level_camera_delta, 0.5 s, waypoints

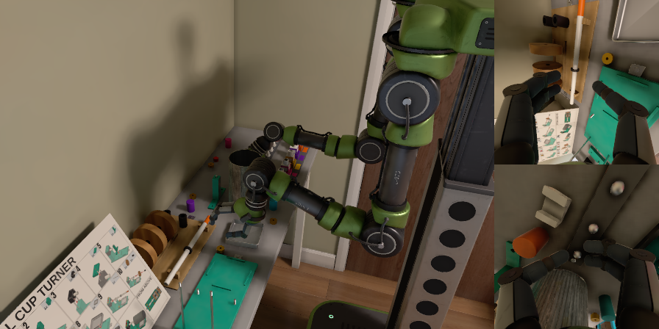R 26 933 1354, -8 100 -2, 97 8 21, 19, tips 0 -19 130, 12 17 131, -12 17 131. L -61 823 966, -68 71 21, 67 71 -21, 47, tips 0 33 145, 12 -31 147, -12 -31 147. Base. Camera 1751, 1 53 85, 100 -2 0

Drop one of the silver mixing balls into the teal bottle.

R501504500500499500501t500500500i500500500m500501500 L500500500500500499501t500500500i500499500m500499500 B500500500
